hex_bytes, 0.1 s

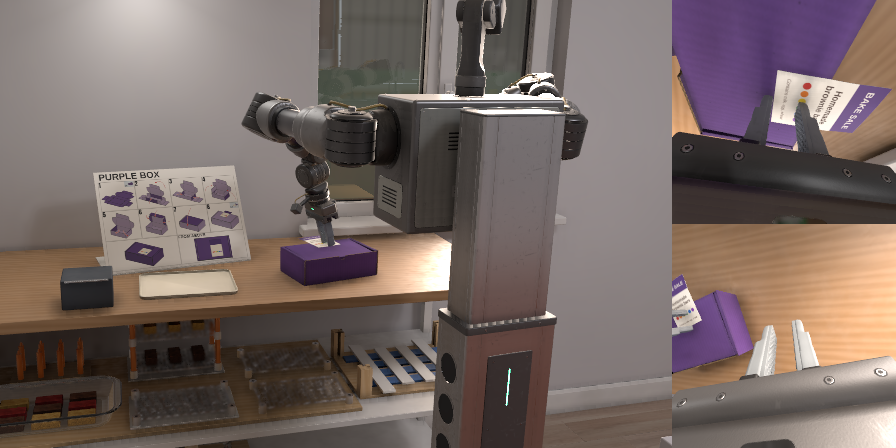R 255 456 2109, -31 89 34, 90 17 39, 20. L -10 559 2065, 22 97 13, -50 0 87, 28. Base. Camera 647, 1 24 97, 100 -3 0

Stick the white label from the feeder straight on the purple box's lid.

800800800800800800D157FD7F27D5800800800BF2800800800
